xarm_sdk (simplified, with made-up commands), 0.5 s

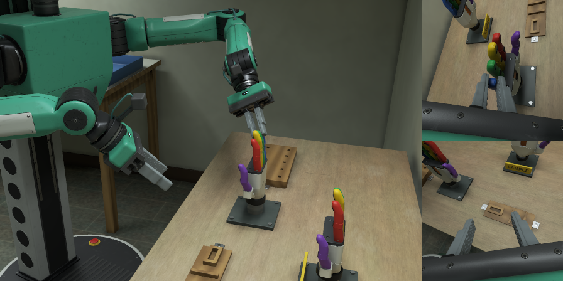R 661 -281 1007, 50 49 -71, 70 -71 0, 58. L 713 57 995, 53 -51 -67, -84 -23 -49, 14. Base. Camera 1161 -931 1431, -47 79 -39, 86 51 1
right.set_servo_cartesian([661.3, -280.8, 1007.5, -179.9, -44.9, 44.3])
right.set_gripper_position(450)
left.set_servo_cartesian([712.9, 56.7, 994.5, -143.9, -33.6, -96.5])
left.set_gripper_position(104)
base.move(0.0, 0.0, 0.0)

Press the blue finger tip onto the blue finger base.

right.set_servo_cartesian([662.2, -280.7, 1006.9, -179.8, -44.8, 44.3])
left.set_servo_cartesian([712.8, 56.7, 974.9, -145.2, -33.2, -95.8])
left.set_gripper_position(0)
base.move(0.0, -0.2, 0.0)
